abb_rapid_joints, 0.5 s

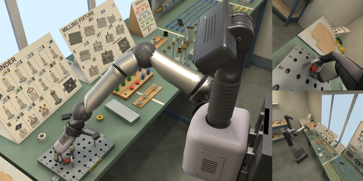R joints 115 11 40 86 -38 -16 -24, 540 69 885, 1 0 -100, 50 86 1, 13, tips 13 25 104, 20 51 105, 6 50 105, -9 37 47. Torso joints 754. Base. Camera 54 645 1819, 26 -72 -65, -94 -34 -1
MoveAbsJ [115.2,11.4,40.5,86.4,-37.6,-16.4,-23.5], vmax, fine, tool0;
g_MoveTo 13.1;
Set_thumb [12.5,24.9,104.4];
Set_index [20.3,50.7,105.3];
Set_middle [5.7,50.5,105.3];
Set_ring [-8.5,36.5,47.1];
Set_torso [753.8];
Set_base [0.0,0.0,0.0];

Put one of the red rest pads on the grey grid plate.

MoveAbsJ [114.3,11.1,40.3,85.9,-37.7,-15.8,-23.8], vmax, fine, tool0;
Set_thumb [13.1,23.9,104.5];
Set_index [20.2,52.1,105.5];
Set_middle [6.0,51.6,105.3];
Set_ring [-8.5,36.6,47.2];
